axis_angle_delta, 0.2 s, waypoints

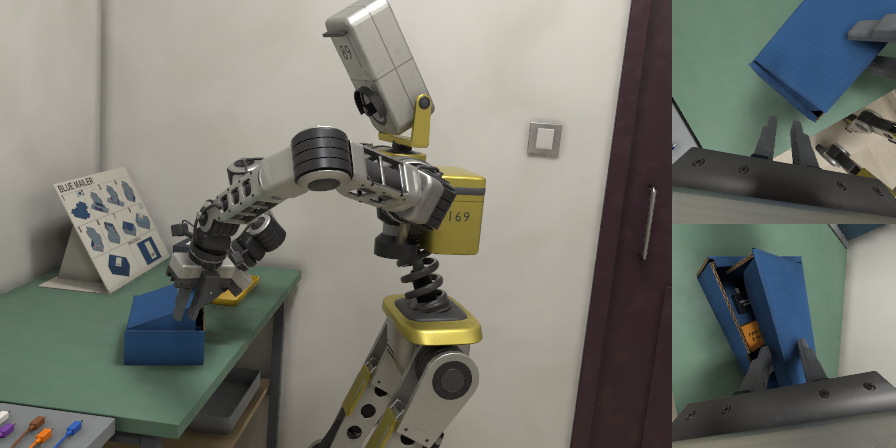R 458 -16 903, 73 0 -68, 68 0 73, 38. L 466 136 920, 26 -26 -93, -87 -48 -11, 20. Base. Camera 457 1539 1376, -18 -96 -19, -98 17 7

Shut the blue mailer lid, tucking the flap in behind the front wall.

right position: -0.3 0.0 -1.2; rotation: -0.03 -1.00 0.00 4.7; gripper: 3.6
left position: 0.4 -6.4 0.4; rotation: 0.25 0.35 -0.90 24.2
base: -0.1 0.0 0.0
